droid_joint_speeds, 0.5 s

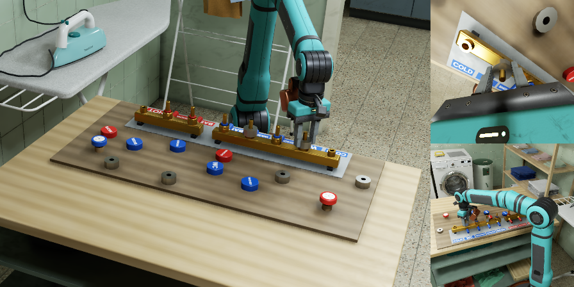R joints -40 3 102 0 74 164, 534 403 83, 0 0 -100, 83 -55 0, 39. Base. Camera 2171 1006 1004, -77 -42 -48, -50 86 6

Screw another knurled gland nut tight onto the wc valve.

[0.00, 0.00, 0.00, -0.01, 0.00, 0.02, 0.73, 0.000, 0.000, 0.000]
